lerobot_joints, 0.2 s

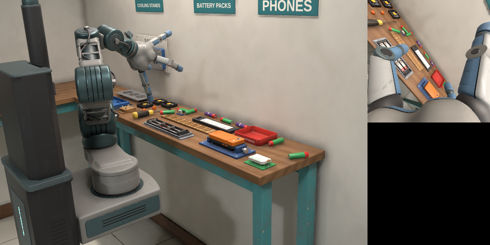R joints -79 11 -61 138 63 38 73, 380 203 1079, 84 19 -51, 24 -97 4, 130, tips 0 -74 157, 124 0 138, 0 76 157, -124 0 138. Torso joints 449. Camera -434 -1061 1347, 55 78 -30, 81 -59 -5
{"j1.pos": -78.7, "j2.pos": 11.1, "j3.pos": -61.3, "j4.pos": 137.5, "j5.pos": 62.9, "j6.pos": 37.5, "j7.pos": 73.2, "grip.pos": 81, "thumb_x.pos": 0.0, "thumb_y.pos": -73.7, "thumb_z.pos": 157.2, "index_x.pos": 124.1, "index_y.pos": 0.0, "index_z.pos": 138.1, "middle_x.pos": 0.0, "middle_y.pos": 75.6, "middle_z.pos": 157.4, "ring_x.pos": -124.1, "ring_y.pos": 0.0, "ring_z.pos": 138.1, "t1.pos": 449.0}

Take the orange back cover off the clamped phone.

{"j1.pos": -66.3, "j2.pos": 5.0, "j3.pos": -62.7, "j4.pos": 136.7, "j5.pos": 59.5, "j6.pos": 46.5, "j7.pos": 62.4, "grip.pos": 68, "thumb_x.pos": 0.0, "thumb_y.pos": -60.7, "thumb_z.pos": 157.2, "index_x.pos": 124.2, "index_y.pos": 0.0, "index_z.pos": 137.6, "middle_x.pos": 0.0, "middle_y.pos": 63.6, "middle_z.pos": 157.4, "ring_x.pos": -124.2, "ring_y.pos": 0.0, "ring_z.pos": 137.6, "t1.pos": 449.0}
